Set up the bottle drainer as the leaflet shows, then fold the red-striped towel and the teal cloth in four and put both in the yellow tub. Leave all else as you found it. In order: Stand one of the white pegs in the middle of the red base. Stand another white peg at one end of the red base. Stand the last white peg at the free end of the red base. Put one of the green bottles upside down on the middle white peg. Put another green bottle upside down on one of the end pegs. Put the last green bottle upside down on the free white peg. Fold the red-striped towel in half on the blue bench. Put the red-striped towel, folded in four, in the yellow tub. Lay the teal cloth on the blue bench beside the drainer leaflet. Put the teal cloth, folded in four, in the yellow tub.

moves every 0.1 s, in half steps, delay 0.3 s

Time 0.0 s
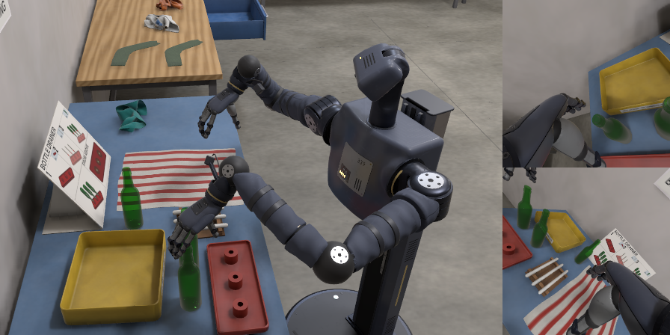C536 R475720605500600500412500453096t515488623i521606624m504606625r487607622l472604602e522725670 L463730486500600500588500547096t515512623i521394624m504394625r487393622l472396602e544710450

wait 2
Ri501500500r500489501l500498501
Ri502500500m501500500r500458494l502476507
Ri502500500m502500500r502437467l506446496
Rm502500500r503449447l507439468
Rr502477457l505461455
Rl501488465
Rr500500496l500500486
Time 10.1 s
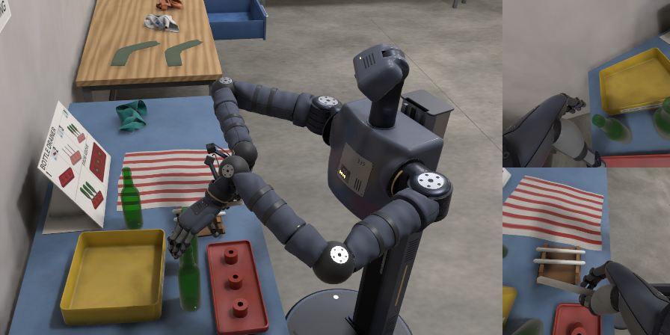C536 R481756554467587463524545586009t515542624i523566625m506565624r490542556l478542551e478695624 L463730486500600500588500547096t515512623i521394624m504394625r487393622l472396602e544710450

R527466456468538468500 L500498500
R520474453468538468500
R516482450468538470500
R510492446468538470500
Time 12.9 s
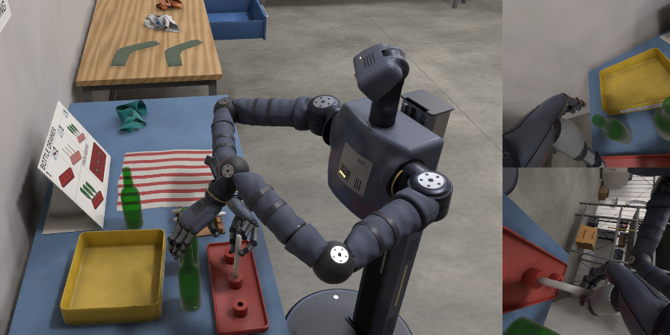C536 R489755504466557425592503461009t515540624i524566625m506564624r490543556l478542551e479715626 L463730486500600500588500547096t515512623i521394624m504394625r487393622l472396602e544710450

R502514500
hold
Rt502510497m500496499
Rt502512496i499495499m500496498
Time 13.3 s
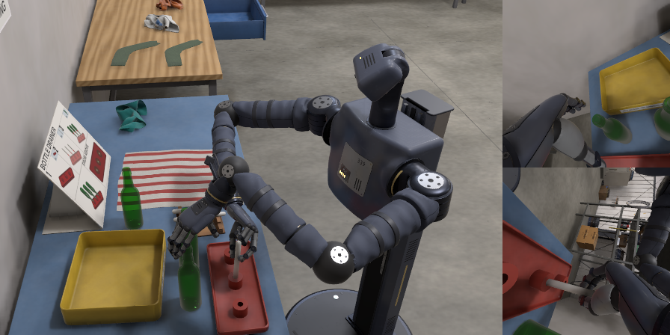C536 R489760504466557425592503461009t515540624i524565625m506564624r490543556l478542551e480718626 L463730486500600500588500547096t515512623i521394624m504394625r487393622l472396602e544710450

Rt502510497i499496499m500497499
Rt501503499i500499500m500499500
Rt500499500i500501500m500501500
Rt500498500i500503500m500503500
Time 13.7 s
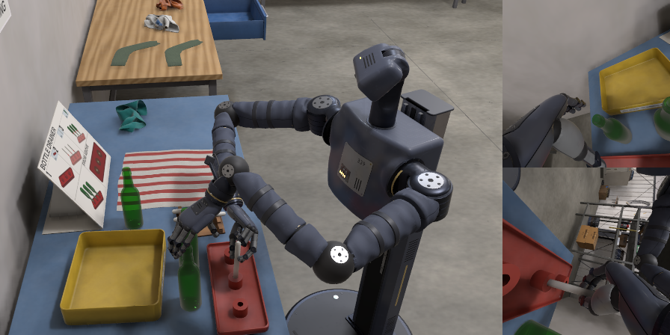C536 R489761504466557425592503461009t514540624i524565625m506563624r490543556l478542551e480718626 L463730486500600500588500547096t515512623i521394624m504394625r487393622l472396602e544710450

R500502500t500497500i500504500m500504500
Rt500496500i500505500m500505500
Rt501484499i500509500m500509500r500498503l501498502
Rt501486500i500506501m500506501r500499503l500499503
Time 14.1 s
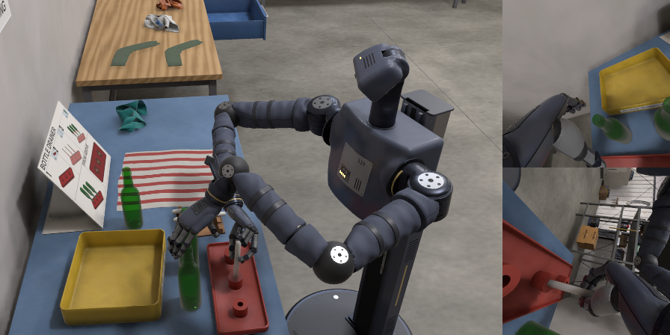C536 R489761504466558425592503461013t514538625i523567625m506565624r490543556l478542551e480718626 L463730486500600500588500547096t515512623i521394624m504394625r487393622l472396602e544710450

Ri500501500m500502501r500498506l501498506
Ri500497500m500498501r500499504l500499503
R502498502l501498503
R508488515i500498500m500499500r500500502l501499503
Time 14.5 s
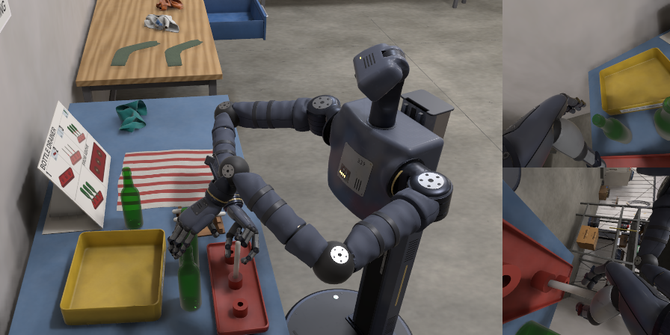C536 R489761504467558425592503461035t515524624i524575626m506574625r490542559l478541553e480719626 L463730486500600500588500547096t515512623i521394624m504394625r487393622l472396602e544710450

R514476533r500500502
R518468546502502498500r500500502
R513468555505504493500r500500502
R489482560516512480500e520474548
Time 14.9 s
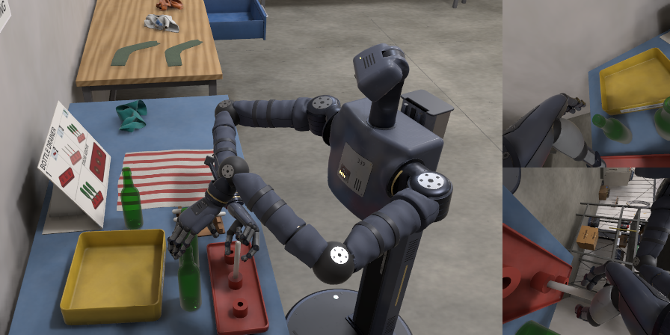C536 R490759506466558425592503461034t515522625i523571625m506571625r490541563l479538558e480718627 L463730486500600500588500547096t515512623i521394624m504394625r487393622l472396602e544710450

R463502563526522467500e517472536
R449514563531528458500
R445516561531528458500
R445516561533528458500
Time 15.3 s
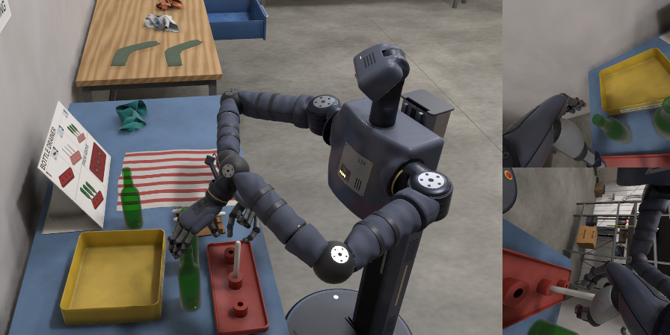C536 R490755519468567433589497454034t515522625i523571625m506571625r490541565l479539559e484713638 L464730486500600500588500547096t515512623i521394624m504394625r487393622l472396602e544710450

R445518561533528458500
R443520561533528458500
R443520561533528458500e498490498
R443520561533528458500e493488491
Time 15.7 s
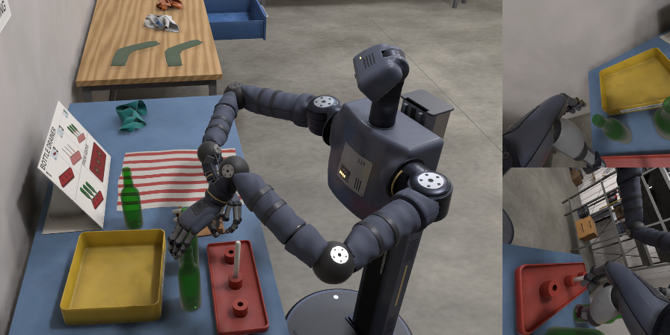C536 R478759534482589458573484434034t515522625i523571625m506571625r490541565l479539559e487709643 L463730486500600500588500547096t515512623i521394624m504394625r487393622l472396602e544710450

R443520561533528460500
R443522561533528460500
R443522561533528458500
R443524561533528460500
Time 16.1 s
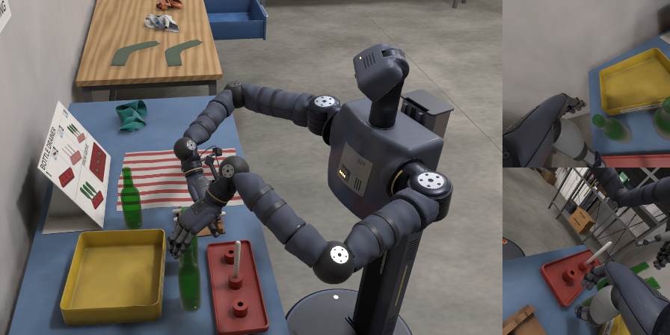C536 R467764549507598483551482416034t515522625i523571625m506571625r490541565l479539559e487708643 L463730486500600500588500547096t515512623i521394624m504394625r487393622l472396602e544710450

R447524559532526462500e481504464
R458518548524520469500e481502462
R468512534517514478500
R484508518511508489500
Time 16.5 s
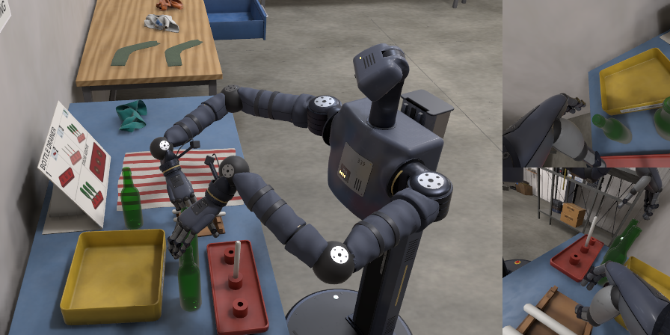C536 R455769563536593503528492404034t515522625i523571625m506571625r490541565l479539559e484709637 L463730486500600500588500547096t515512623i521394624m504394625r487393622l472396602e544710450

hold
hold
hold
R502520498
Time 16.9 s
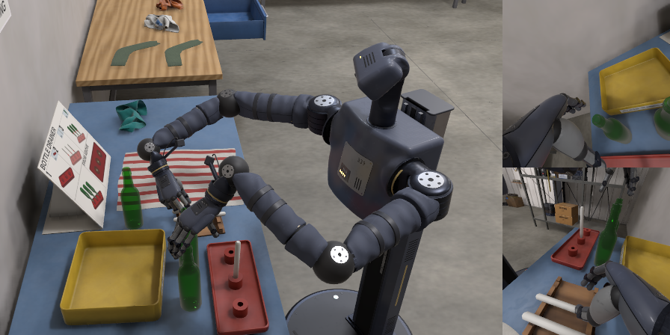C536 R450771570550586509518500402034t515522625i523571625m506571625r490541565l479539559e481710631 L463730486500600500588500547096t515512623i521394624m504394625r487393622l472396602e544710450

R501540496
R501548496
R500548498500498502500
R500544498
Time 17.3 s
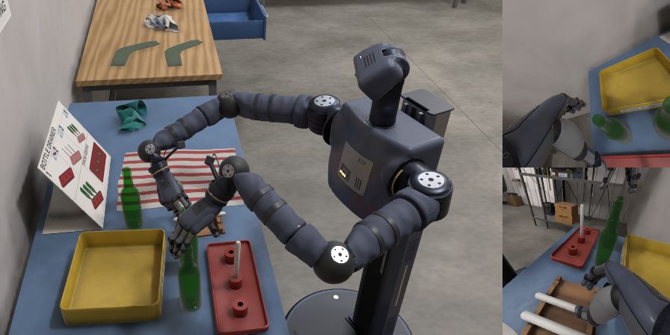C536 R450774569550586509518500402034t515522625i523571625m506571625r490541565l479539559e481711631 L464730486500600500588500547096t515512623i521394624m504394625r487393622l472396602e544710450

R502538498
R500522500
R500506500
Rt500501500
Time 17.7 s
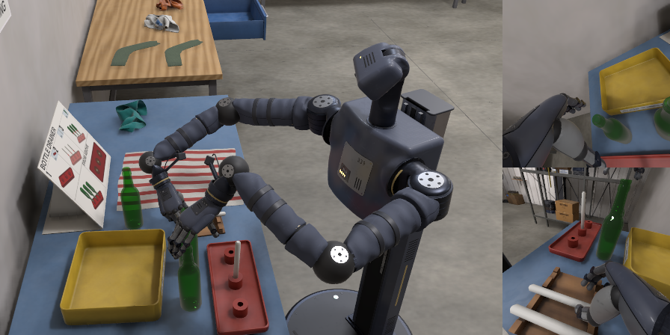C536 R450784569549587510519500402034t515522625i523571625m506571625r490541565l479539559e480716627 L463730486500600500588500547096t515512623i521394624m504394625r487393622l472396602e544710450

Ri500496500m500496500
Rm500495500
Ri500495500m500495500
Ri500495500m500495500
Ri500495500m500495500
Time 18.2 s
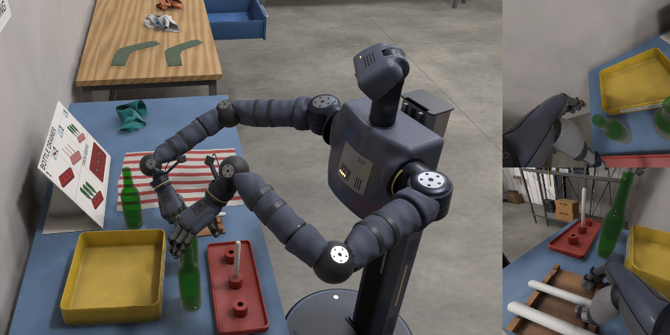C536 R450786569549587510519500402033t515521625i523569625m506569625r490541565l479539559e480717627 L463730486500600500588500547096t515512623i521394624m504394625r487393622l472396602e544710450

Ri500495500m500495500
Ri500495500m500495500
Ri500495500m500495500
Ri500495500m500495500
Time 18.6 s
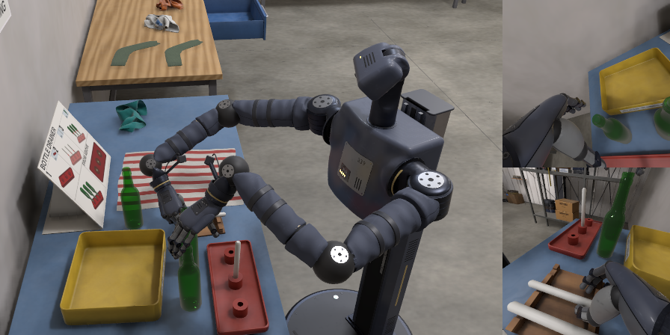C536 R450786569549587510519500402027t515521625i523563625m506563625r490541565l479539559e480717627 L463730486500600500588500547096t515512623i521394624m504394625r487393622l472396602e544710450

Ri500495500m500494500
Ri500495500m500494500
Ri500495500m500494500
Rt500506499i500499499m500499499
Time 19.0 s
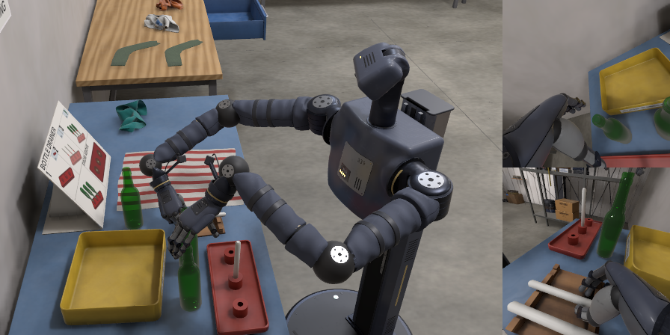C536 R450786569549587510519500402021t515521625i524557625m506557626r490541565l479539559e480717627 L463730486500600500588500547096t515512623i521394624m504394625r487393622l472396602e544710450

Rt501511498i499498498m500499498r500500499l500501499
Rt501516497i499497498m500497497r500500497l500500498
Rt501515496i499496498m500495497l501500497
Rt501514497i499493498m499493497r500500497l501501497
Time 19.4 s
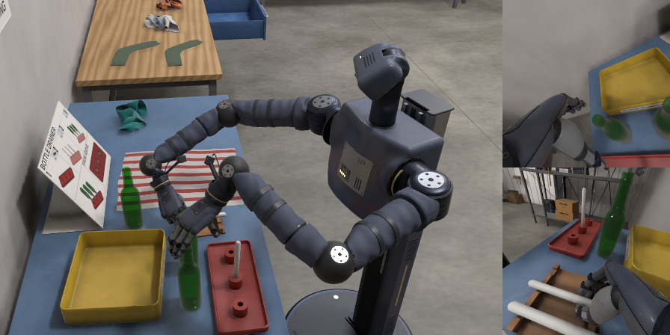C536 R450786569549587510519500402013t515524624i523552625m506552625r490541565l479539559e480717627 L463730486500600500588500547096t515512623i521394624m504394625r487393622l472396602e544710450

Rm499492497r500500497l501501497
hold
Rr500500497l500500498
Rl500500498
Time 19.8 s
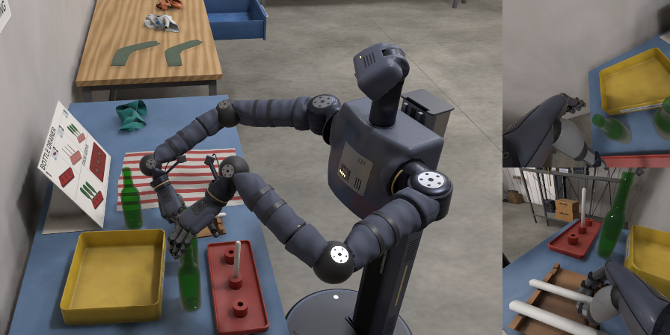C536 R450786569549587510519500402009t515528624i524552625m506552625r490541562l479539556e480717627 L463730486500600500588500547096t515512623i521394624m504394625r487393622l472396602e544710450

R500496500
R500480500r500501498l500501498
R502462500e497476510
R506446499496498502500
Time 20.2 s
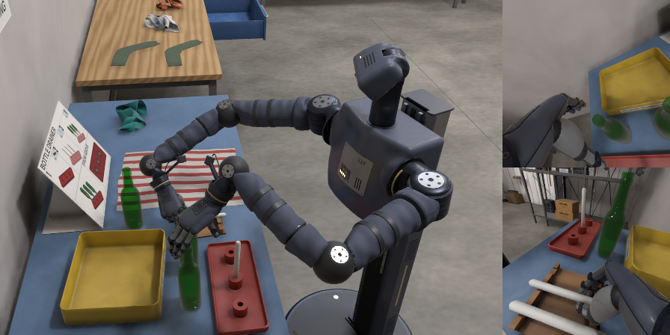C536 R450786569549587510519500402009t515527624i524552625m506551625r490541559l479540553e480717627 L463730486500600500588500547096t515512623i521394624m504394625r487393622l472396602e544710450

R512438499493494507500m499494497r500501499l500501499
R532440494484486518500
R549450490475478527500
R557454487470472532500
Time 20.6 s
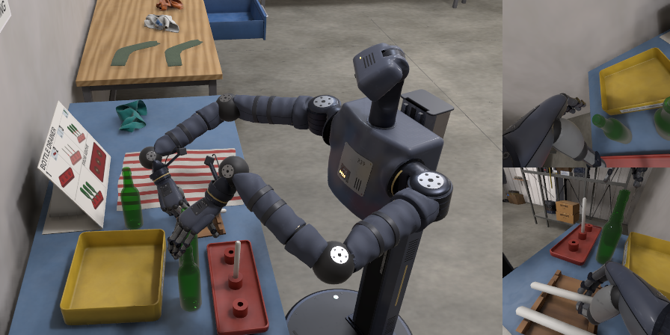C536 R451777568547588509520499402009t515527624i524552625m506551625r490542557l478541551e480713629 L463730486500600500588500547096t515512623i521394624m504394625r487393622l472396602e544710450

R559458487468472534500
R559462487466472534500
R559464489466470532500
R559462489468470532500
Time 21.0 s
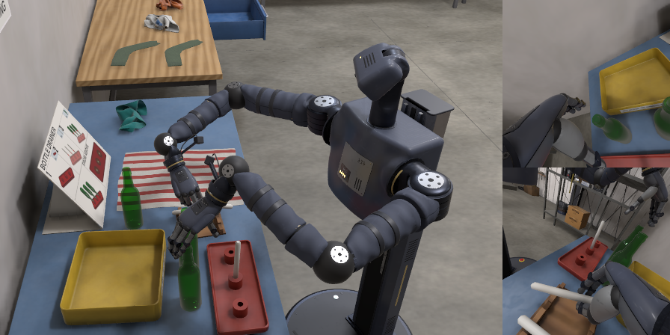C536 R460766566526596497539487409009t515528624i524552625m505551625r490542556l478541551e486708642 L463730486500600500588500547096t515512623i521394624m504394625r487393622l472396602e544710450

R557464487468472534500
R554468481466472534500
R549470474466470532500
R540474463468470532500e509494511
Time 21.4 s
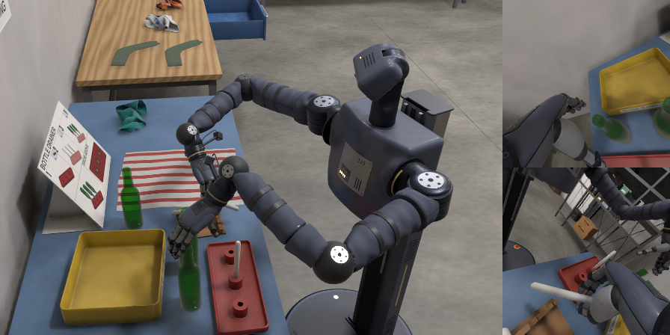C536 R472758562503597476562479425009t515528624i524552625m505551625r490542556l478541551e495707654 L463730486500600500588500547096t515512623i521394624m504394625r487393622l472396602e544710450

R532480452468472534500e500496502
R523484439466472534500i498493497r499501499e486504488
R517490429466472532500
R513492424466472532500
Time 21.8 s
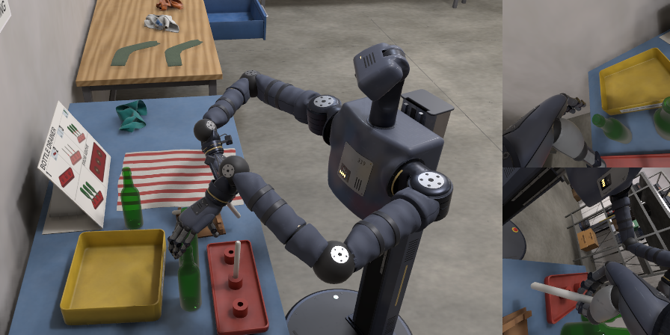C536 R482751555487586451582482446009t515528624i524552625m505551625r490542556l478541551e500706659 L464730486500600500588500547096t515512623i521394624m504394625r487393622l472396602e544710450

R509494424467474530500
R505496439473480524500
R503496457480486519500
R503498477
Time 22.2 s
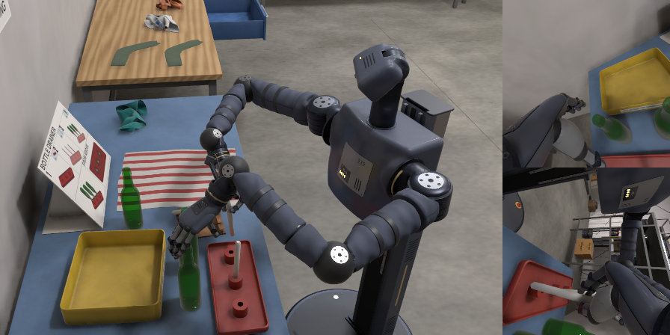C536 R485748538481566427595493469009t515528624i524552625m505551625r490543556l478542551e495708654 L463730486500600500588500547096t515512623i521394624m504394625r487393622l472396602e544710450

R501498494496498502500
hold
hold
R504508498503500496500
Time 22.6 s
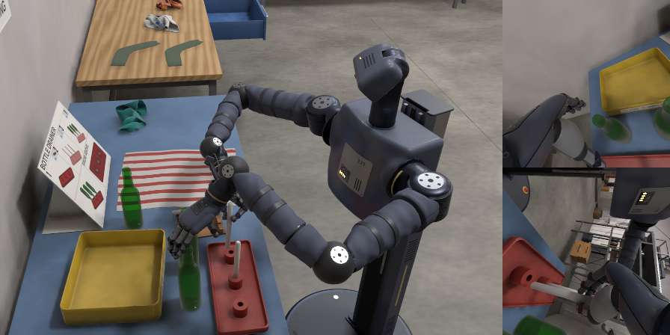C536 R486747530481555418597500477009t515528624i524552625m505551625r490543556l478542551e490712648 L463730486500600500588500547096t515512623i521394624m504394625r487393622l472396602e544710450

R507518495507500491500
R505522495505500493500
R502522498501500496500
R502524500e498500496
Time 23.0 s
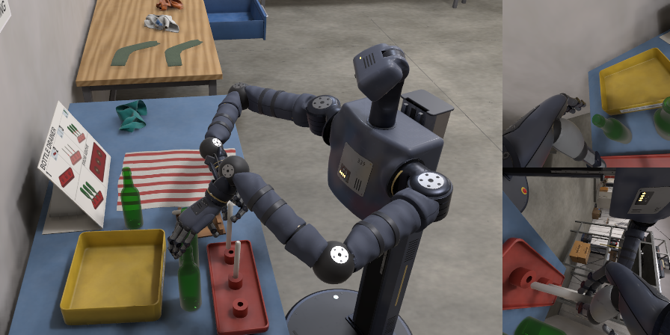C536 R486748529483556419597498478009t515528624i524552625m505551625r490543556l478542551e490712647 L463730486500600500588500547096t515512623i521394624m504394625r487393622l472396602e544710450

R502524500e498500496
R500522500e500506498
R500524502
R500522500
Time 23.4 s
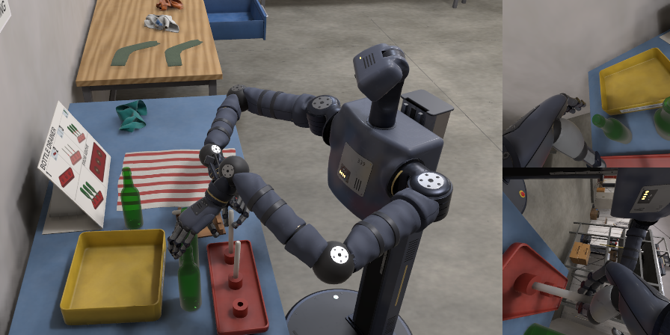C536 R487754529484558420597496478009t515528624i524552625m505551625r490543556l478542551e489713646 L463730486500600500588500547096t515512623i521394624m504394625r487393622l472396602e544710450

R500520500
R500512500
hold
hold
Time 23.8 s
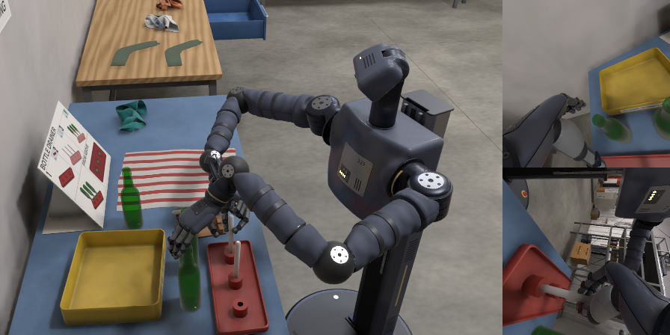C536 R487759529484558420597496478009t515528624i524552625m505551625r490543556l478542551e489715646 L463730486500600500588500547096t515512623i521394624m504394625r487393622l472396602e544710450

Rt500507499i499496499m500497499
Rt501500500i500499500m500499500
Rt500499500i500502500m500501500
Rt500498500i500503500m500503500
Rt500497500i500504500m500504500
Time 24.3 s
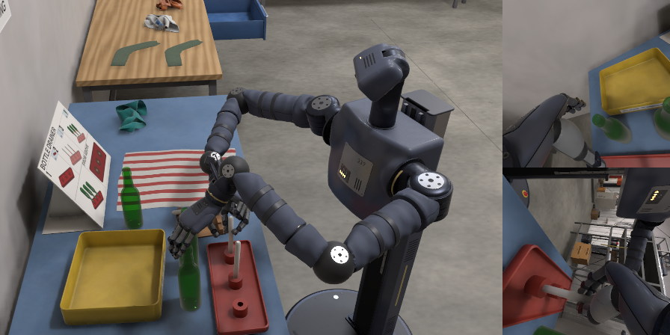C536 R487760529484558420597496478009t514527624i524552625m505551625r490543556l478542551e489716645 L464730486500600500588500547096t515512623i521394624m504394625r487393622l472396602e544710450

Rt500493500i500512500m500513500r500499502l500499501
Rt501492500i500515500m500517500r501497503l501498505
Rt501497500i500514500r500498506l500499504
Rt501502500m501508500r500499504l501498504
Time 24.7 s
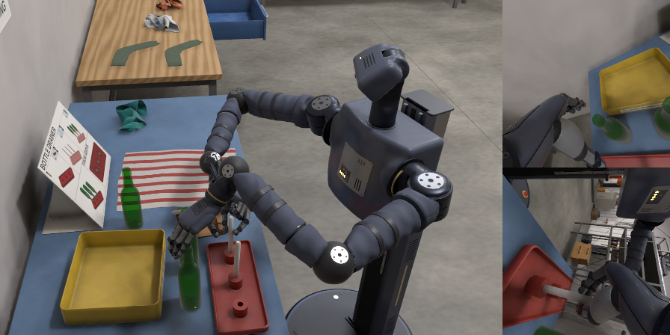C536 R487760529484558420597496478014t514525625i524555625m505554625r490543556l478542551e489716645 L463730486500600500588500547096t515512623i521394624m504394625r487393622l472396602e544710450

Rt500504500l501499504
R503494508r500500502l501499504
R507484521r500500502
R507474537502502500500r500500502
